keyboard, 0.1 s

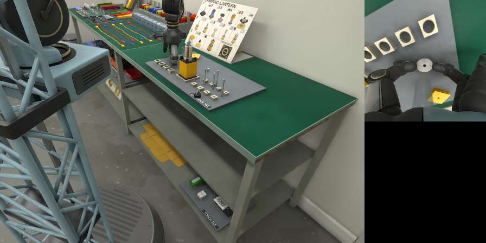R -40 469 1166, -1 100 3, -16 -3 99, 34, tips 0 -31 158, 30 125 157, 0 26 160, -30 124 157. Camera 1288, 1 60 80, 100 -2 0

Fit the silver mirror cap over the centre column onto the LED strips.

> x5 thumb 0 -3 -1 index 0 -2 1
